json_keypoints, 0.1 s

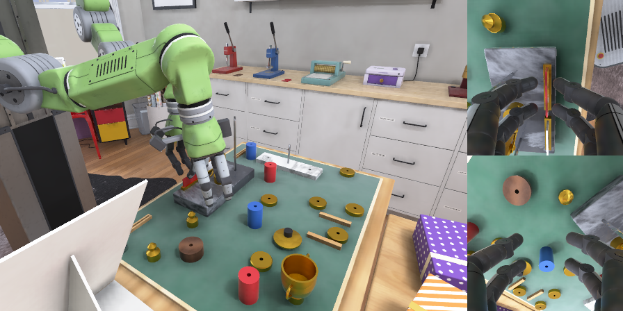R 563 -138 124, 13 8 -99, -54 84 0, 50, tips 18 -33 147, 18 33 146, -18 33 147, -18 -33 147. L 450 -19 85, 8 -3 -100, -94 33 -8, 18, tips 18 17 146, 18 -17 147, -18 -17 147, -18 17 147. Base. Camera 738 -568 424, -27 85 -45, 96 29 -1
{"right": {"points": [547.8, -148.4, 242.3, 581.7, -168.0, 123.6, 544.0, -108.8, 123.8], "thumb": [18.1, -33.4, 146.9], "index": [18.4, 32.8, 146.4], "middle": [-18.4, 32.8, 146.9], "ring": [-18.4, -32.7, 146.5]}, "left": {"points": [441.0, -15.4, 204.3, 432.6, -12.4, 83.1, 467.9, -24.7, 86.2], "thumb": [18.4, 16.8, 146.5], "index": [18.4, -16.8, 146.8], "middle": [-18.4, -16.6, 146.7], "ring": [-18.4, 17.0, 146.5]}, "base": [0.0, 0.0, 0.000]}

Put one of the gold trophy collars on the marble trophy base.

{"right": {"points": [556.1, -120.5, 240.0, 602.6, -128.9, 123.6, 554.3, -72.2, 124.0], "thumb": [18.3, -35.7, 146.9], "index": [18.4, 35.3, 146.4], "middle": [-18.4, 35.3, 146.9], "ring": [-18.4, -35.7, 146.5]}, "left": {"points": [438.8, -6.6, 236.4, 431.3, 2.0, 115.5, 464.8, -14.7, 118.1], "index": [18.4, -17.1, 146.9], "middle": [-18.4, -16.9, 146.8], "ring": [-18.4, 17.1, 146.5]}, "base": [0.2, 0.0, 0.000]}
